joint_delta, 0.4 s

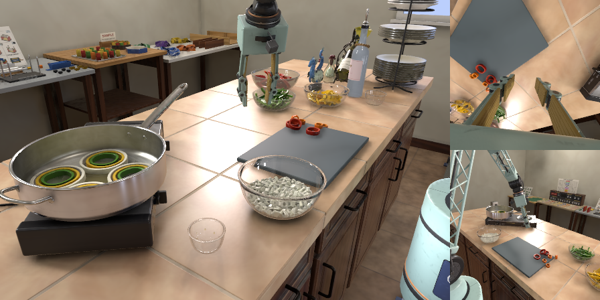R joints 74 15 116 -26 45 79, 105 -641 179, -26 -19 -95, 70 -71 -5, 62. Torso joints 54. Base. Camera 1004 -106 493, -73 -53 -43, -59 81 0

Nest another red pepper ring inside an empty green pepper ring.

R561484591381424551500 B500500500
